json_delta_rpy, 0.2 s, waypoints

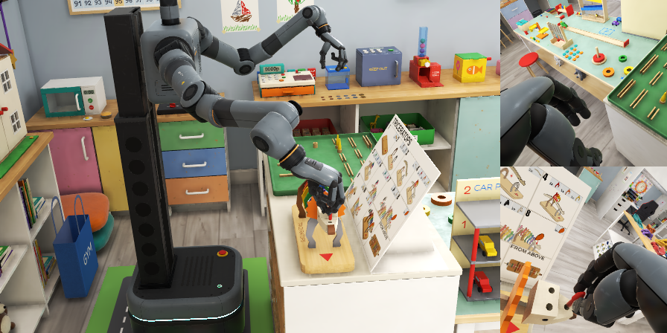R 487 -811 197, 12 -1 -99, 94 -32 12, 0, tips 17 39 123, 25 61 125, 6 50 122, -14 42 57. L 633 274 255, -22 -24 -95, -92 36 12, 42, tips 17 -17 124, 26 -76 125, 6 -76 124, -13 -40 66. Base. Camera 344 -1961 814, -2 92 -40, 100 0 -6

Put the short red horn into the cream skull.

{"right": {"position": {"x": -0.1, "y": 0.0, "z": -5.2}, "rotation": {"roll": 0.1, "pitch": 0.7, "yaw": 0.0}, "grip": 0.01, "thumb": {"thumb_x": 4.0, "thumb_y": 9.0, "thumb_z": -3.0}, "index": {"index_x": -1.0, "index_y": -11.0, "index_z": -4.0}, "middle": {"middle_x": 0.0, "middle_y": 0.2, "middle_z": -0.3}, "ring": {"ring_x": 0.1, "ring_y": 0.0, "ring_z": -0.1}}, "left": {"position": {"x": 0.1, "y": 0.0, "z": -0.1}, "thumb": {"thumb_x": -0.1, "thumb_y": 0.5, "thumb_z": 0.0}, "index": {"index_x": 0.5, "index_y": 0.0, "index_z": 0.0}, "middle": {"middle_x": 0.0, "middle_y": -0.5, "middle_z": -0.1}, "ring": {"ring_x": -0.1, "ring_y": 0.0, "ring_z": 0.1}}, "base": {"forward": 0.0, "left": -0.1, "turn_left": 0.0}}
